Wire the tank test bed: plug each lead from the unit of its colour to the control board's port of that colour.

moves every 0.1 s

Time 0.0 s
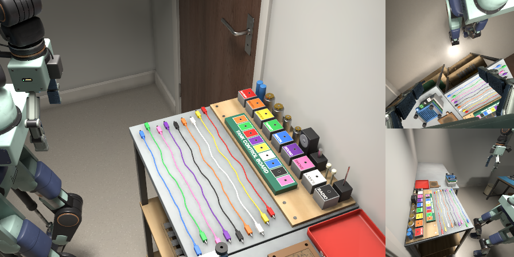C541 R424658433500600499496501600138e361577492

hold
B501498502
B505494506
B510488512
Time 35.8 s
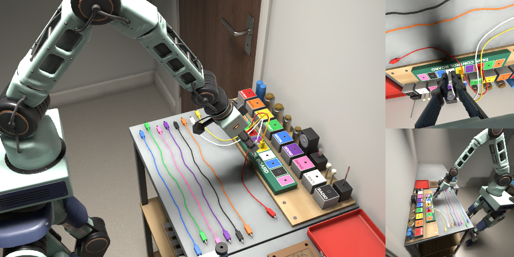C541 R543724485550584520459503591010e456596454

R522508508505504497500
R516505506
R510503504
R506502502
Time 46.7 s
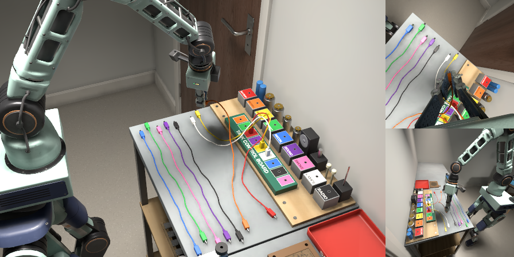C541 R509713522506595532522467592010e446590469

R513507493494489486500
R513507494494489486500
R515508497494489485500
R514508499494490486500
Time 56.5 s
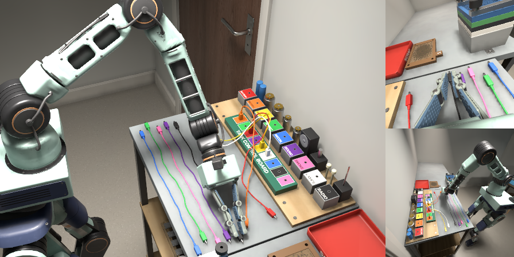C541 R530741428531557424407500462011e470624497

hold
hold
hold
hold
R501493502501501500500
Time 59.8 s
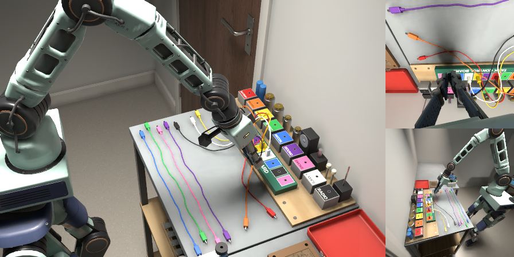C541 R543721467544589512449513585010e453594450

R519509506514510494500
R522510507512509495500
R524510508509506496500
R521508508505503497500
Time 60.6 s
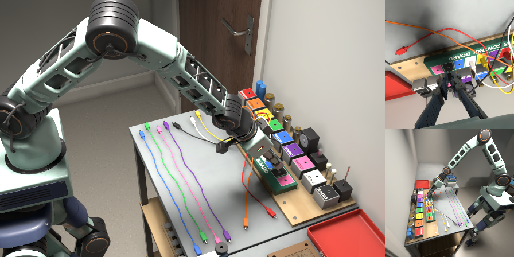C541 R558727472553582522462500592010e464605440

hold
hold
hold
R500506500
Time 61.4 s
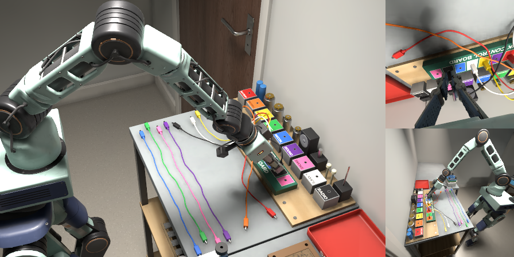C541 R558731472553582522461500592010e466607440

R499506500
R499507499500500501500
R499510499500500502500
R499514500
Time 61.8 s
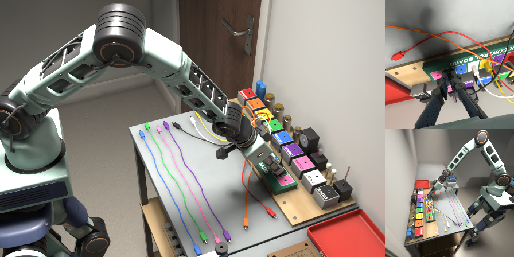C541 R558732472553582522462500592010e467609439

R498517500499500502500
R498515500499500503500
R498513500
R499509500500500503500
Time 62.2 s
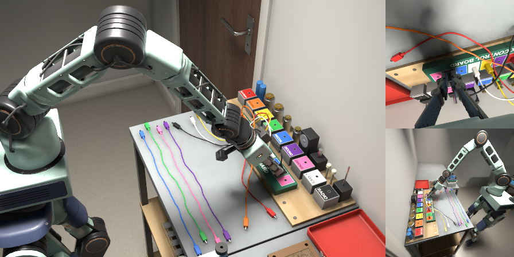C541 R558733472554581522462500592010e468609439

R499505500500500502500
R500502500
R500500500
R500500500500500501500
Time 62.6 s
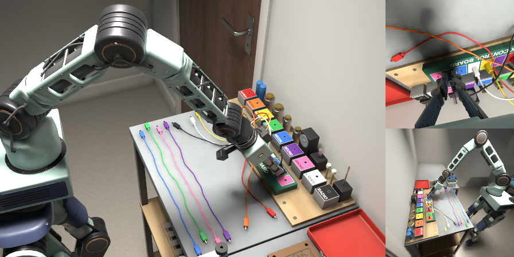C541 R558733472553582522462500592010e467609439

hold
hold
R500500500500500500510
R500500500500500500509
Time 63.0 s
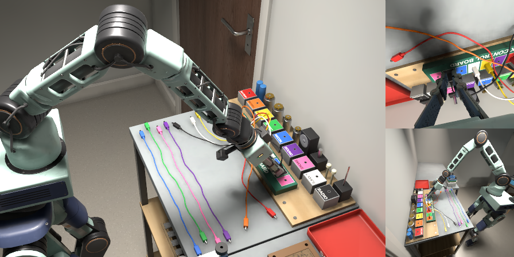C541 R558733472553582522462500592018e467609439

hold
hold
R498497500500500500497
R494491498
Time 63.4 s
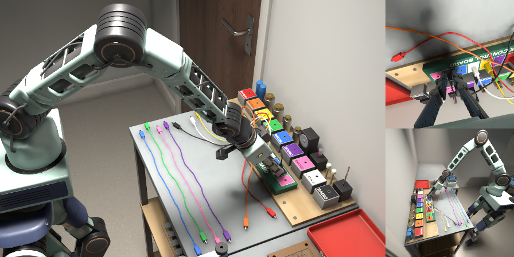C541 R558732472553582522462500592017e467609439

R489483496500501501500
R485475494501503503500
R481472494503506507500
R480472496505508512500
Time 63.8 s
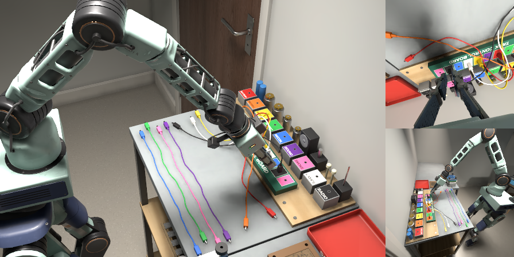C541 R550721470548585521468494595017e459600441

R478475502506510514500
R475479508506511514500
R473484512506511515500
R472488515506511515500
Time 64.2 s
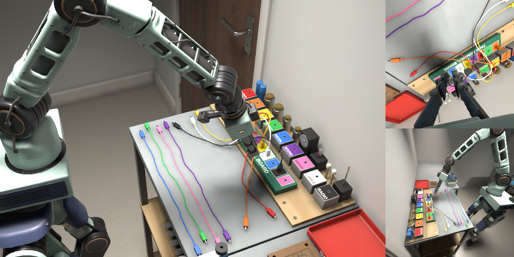C541 R539713473533592523487481597017e450592449

R473491517506510515500
R473493518506510515500
R473495519506511515500
R473496520506511514500
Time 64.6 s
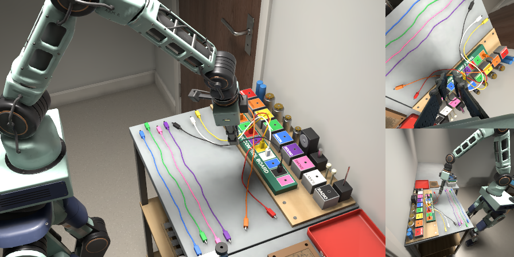C541 R527710481516595527508471595017e447590454

R474497520506510514500
R475498520506510514500
R475499521506511515500
R475499521507511515500
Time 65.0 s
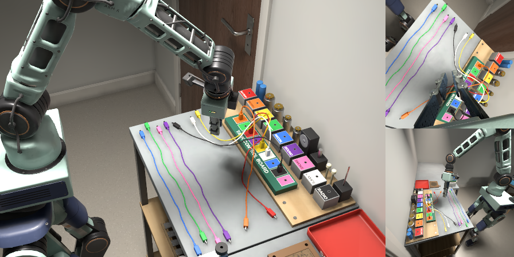C541 R516709490501594534530467589017e446589456

R475500521507510515500
R475501520506510514500
R475501521506510514500
R475502521507511515500
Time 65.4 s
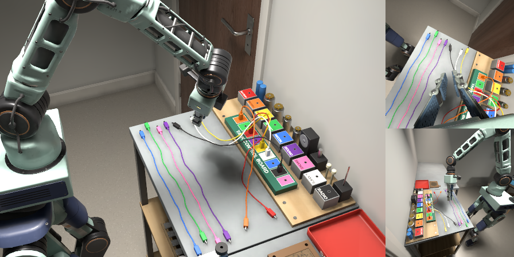C541 R504709499487589544551468580017e447590457

R477503520506511514500
R477505520506511514500
R475507521506511514500
R477509519506510514500
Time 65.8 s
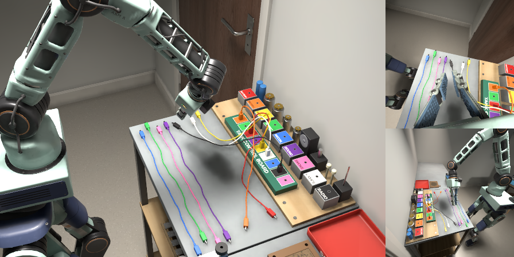C541 R494712508478581554570475567017e450591456

R478512518507510514500
R480516518507511514500
R484522516506511515500
R489527511506511514500
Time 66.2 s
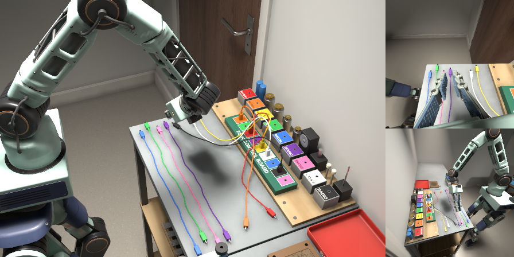C541 R486720515470570565584486553017e458597455

R495531508506511514500
R498532505506510513500
R500528504505508510500
R499522503503506507500
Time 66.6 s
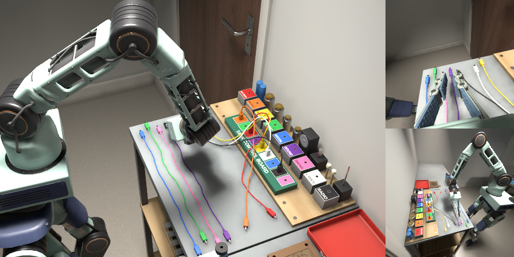C541 R485733518468558575592498540017e472612450

R499515502501503503500
R499510501500501501500
R500505500
R500502500
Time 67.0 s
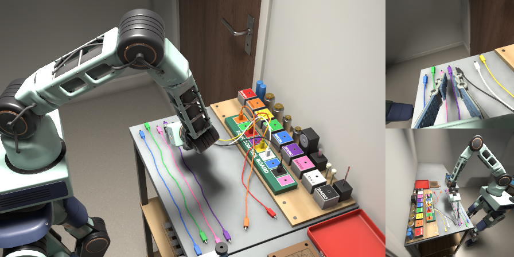C541 R485737518469557576592500538017e475616449

hold
hold
R495502511500501500500
R490505521
R490508521
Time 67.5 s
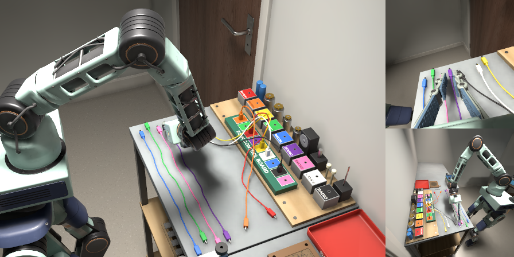C541 R482738523469557576593500538017e476617451

R494509515
R496508509
R497506505
R499505503
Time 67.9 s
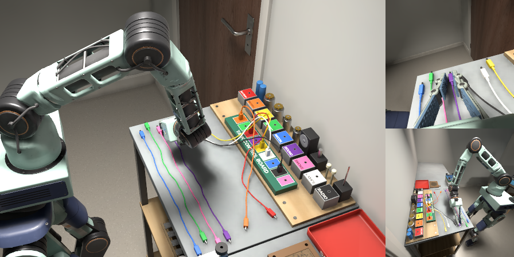C541 R480741527469557576593500538017e478620452

hold
hold
R500501500500500500483
hold
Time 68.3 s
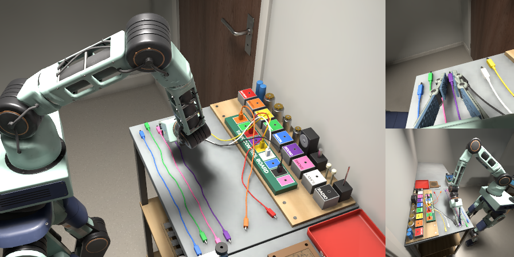C541 R480742528469557576593500538016e478621453

R500500500
hold
hold
hold
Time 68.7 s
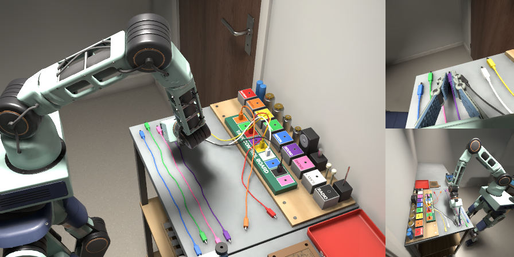C541 R480742528469557576593500538010e478621453

hold
hold
R501493499500500499500
R503485498499499498500
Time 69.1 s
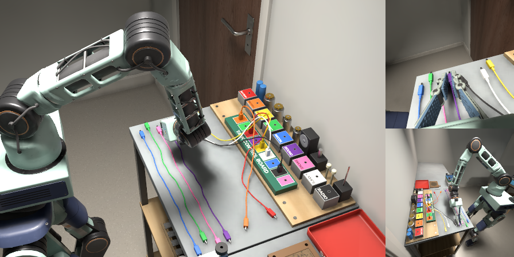C541 R481740528470558576593499538010e478620452

R504477498497495494500
R504472498495491490500
R504470498494490487500
R505470498494489486500
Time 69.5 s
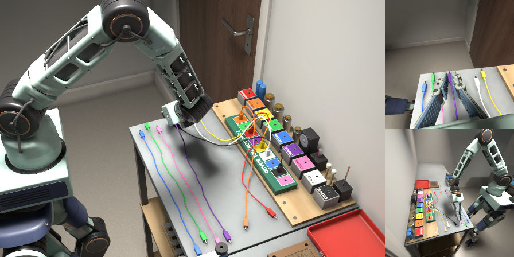C541 R483728527471568567586488549010e467606457

R507471497494489487500
R509473496495489487500
R512476492494489486500
R515480489494489486500
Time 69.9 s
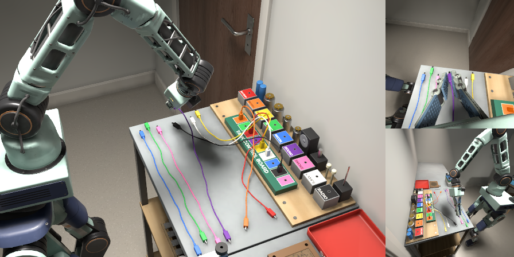C541 R487716524476579556573476564010e454594461

R518485488494489486500
R519489486494489486500
R519494485494489486500
R520496485494489486500
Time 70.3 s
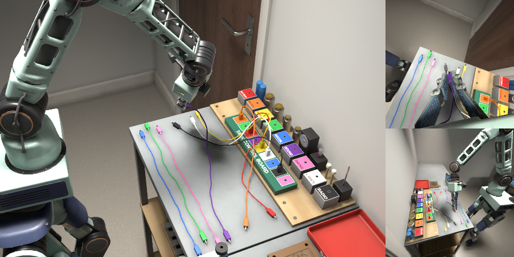C541 R495712518486588546554468578010e447590463

R519499485494489486500
R519501485494490486500
R518502485494490486500
R519503485494489486500
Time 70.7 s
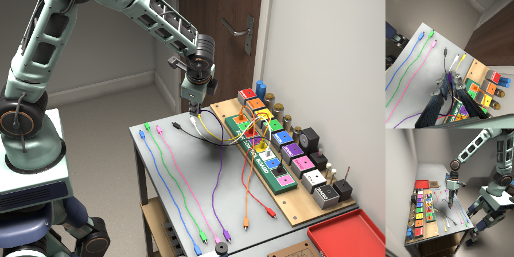C541 R504712511499593536533466588010e444588463

R518504486494489486500
R518505486493490486500
R519505487493490486500
R520505488494489485500
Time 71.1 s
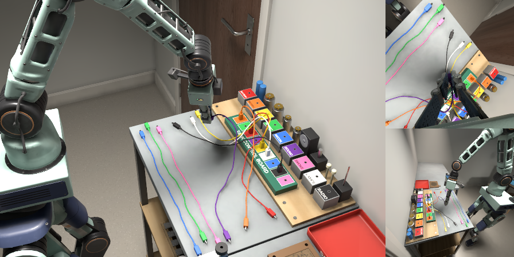C541 R513714505513595528511470595010e443588464

R520507488494489485500
R520507489494490486500
R522507492494490486500
R522508495494489486500
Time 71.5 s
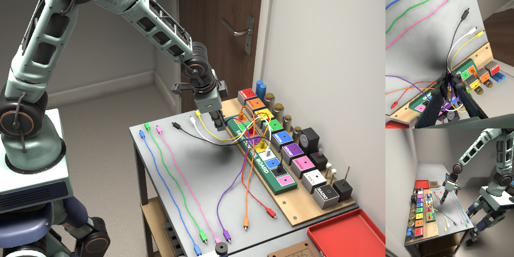C541 R522718501529593524490478597010e445589463

R522510499493489485500
R521510502494490485500
R522510506494489486500
R522511507494489487500
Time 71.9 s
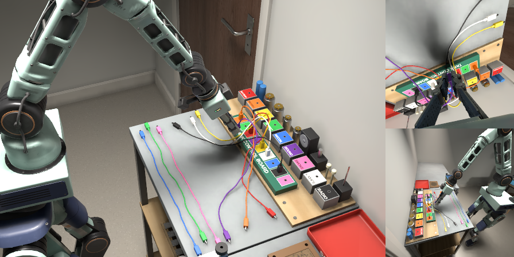C541 R532722503545587522470492595010e450592466

R525511508495492488500
R526511507496494490500
R523509504498496494500
R518505502
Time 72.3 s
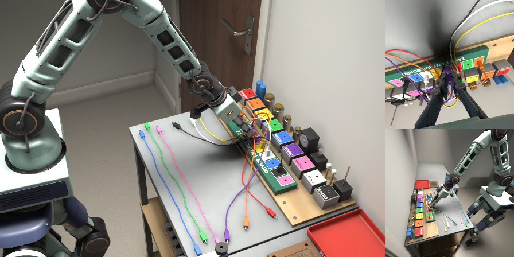C541 R542727505553582522462500592010e457598470

R511502500500500500500
R507501500
hold
hold
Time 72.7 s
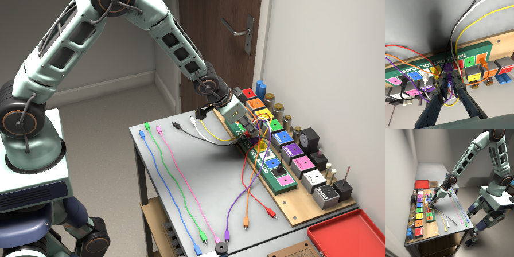C541 R545727506553582522462500592010e459599470

hold
R500500500
R500501500
R501505499
R501509497
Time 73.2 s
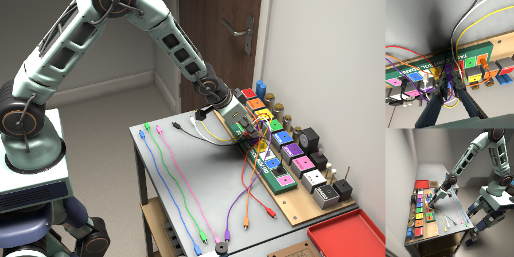C541 R545728505553582522462500592010e460600470

R501509498
R500507499
R500506500
R499506500
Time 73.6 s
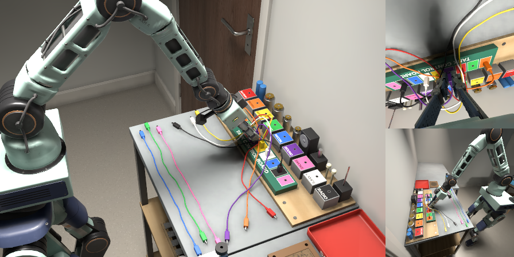C541 R545731505553582522462500592010e462602470

R499507500500500501500
R499510500
R498514499499500502500
R497517499
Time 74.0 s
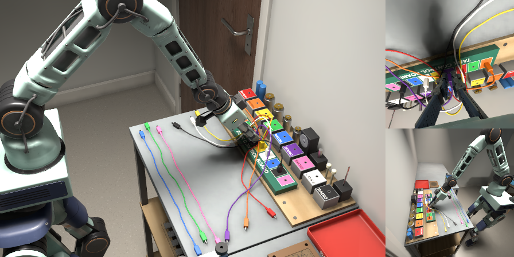C541 R545732505554581522462500592010e463603470

R497518499
R498515499499500504500
R498508499
R499504499499500502500
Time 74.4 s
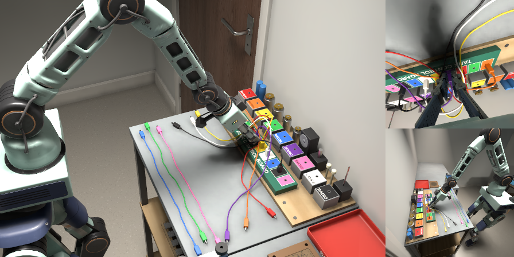C541 R545733505554581522462500592010e464604470

R499501500
R499499500
R499499499500500501500
hold
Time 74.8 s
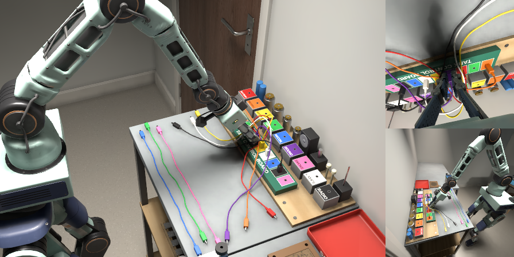C541 R545733505553582522462500592010e463603471

hold
R499499500500500500510
R499499500500500500509
hold
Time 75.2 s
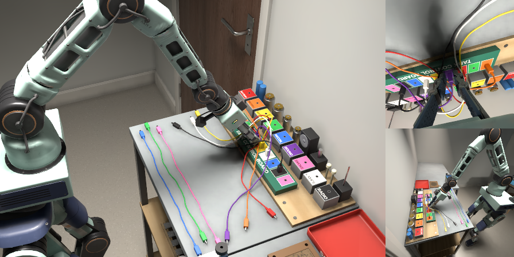C541 R545733505553582522462500592019e463603471

hold
R499499500500500500497
R496494498
R493488497
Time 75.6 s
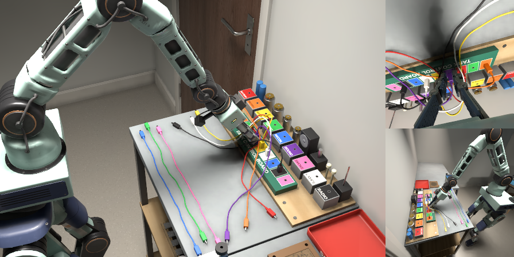C541 R544731504553582522462500592017e462602470

R488480495498498501500
R483473493495496503500
R482471490491493504500
R483473488487490506500
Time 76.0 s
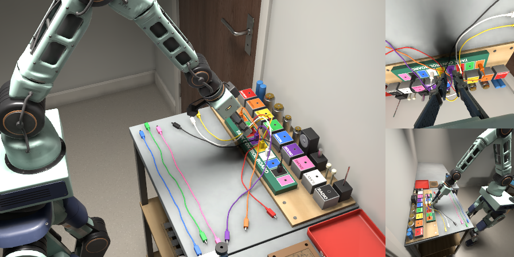C541 R537720501548586518455507589017e452594470

R485478485486489507500
R485481480485489506500
R486486475485489506500
R487488474485489506500
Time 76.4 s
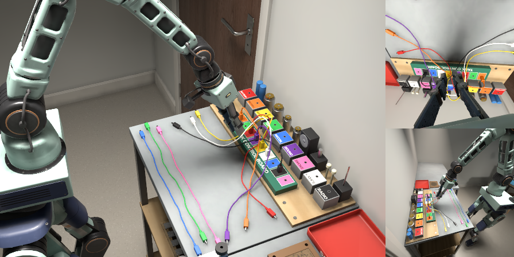C541 R530712491538592505439521577017e442588471

R488491473486490506500
R488493472486490506500
R489495472486489507500
R489496472485489507500
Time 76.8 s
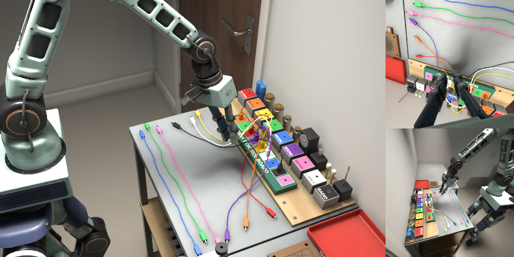C541 R525709479530595491426529560017e439587471

R490497471485489506500
R490497471486489506500
R490499471486490506500
R490500471485490506500
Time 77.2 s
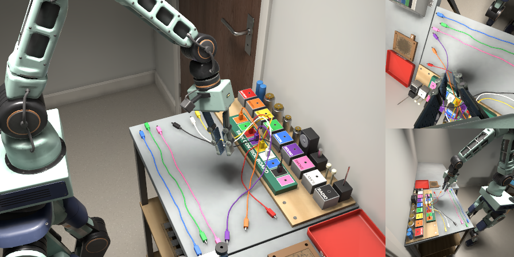C541 R521708466524594475415533540017e438586471

R490500473486489506500
R490501472486489506500
R491502472486490506500
R491503472485489506500
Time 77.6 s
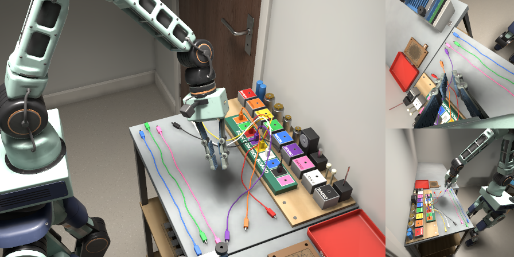C541 R517709454522589459407531518017e439587472

R491504473486489506500
R490505472486489506500
R491508474486490506500
R492511474485490506500
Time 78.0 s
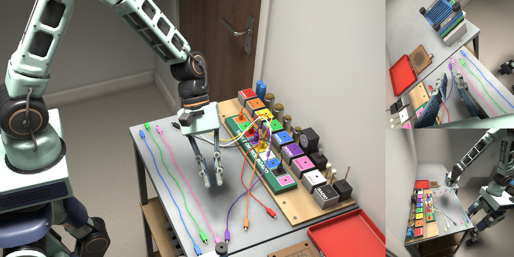C541 R513712442522580444403524497017e441588475

R494515477486489506500
R494520478486489506500
R496525484486490505500
R499529490485489506500
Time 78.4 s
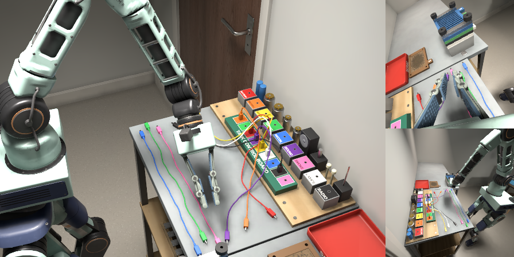C541 R511721434526569432404513477017e449595483

R501530495486489506500
R502530496487490505500
R501525497491493503500
R501519498495496502500
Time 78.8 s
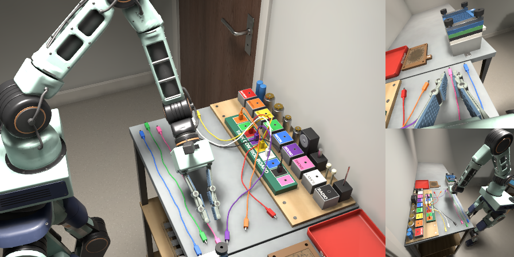C541 R512733432531558425407501463017e459610496

R501512499498498501500
R500507499
hold
R500501500
